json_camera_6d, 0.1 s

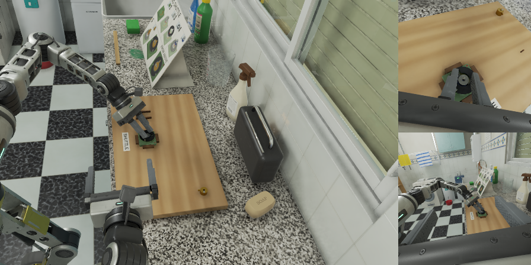R -166 78 705, -20 -66 72, 98 -12 16, 110. L -186 -2 1175, 57 77 28, -47 59 -66, 25. Base. Camera 1798, 11 -70 -70
{"right": {"position": [-0.166, 0.078, 0.705], "rotation": [0.020, -0.742, -0.670, 0.980, -0.117, 0.160], "gripper": 0.110}, "left": {"position": [-0.186, -0.002, 1.175], "rotation": [0.672, -0.246, -0.698, -0.467, 0.591, -0.658], "gripper": 0.025}, "base": [0.000, 0.000, 0.000]}

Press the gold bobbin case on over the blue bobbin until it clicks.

{"right": {"position": [-0.166, 0.078, 0.705], "rotation": [0.020, -0.742, -0.670, 0.980, -0.118, 0.160], "gripper": 0.110}, "left": {"position": [-0.185, -0.007, 1.169], "rotation": [0.678, -0.253, -0.690, -0.451, 0.598, -0.662], "gripper": 0.033}, "base": [0.000, 0.000, 0.000]}
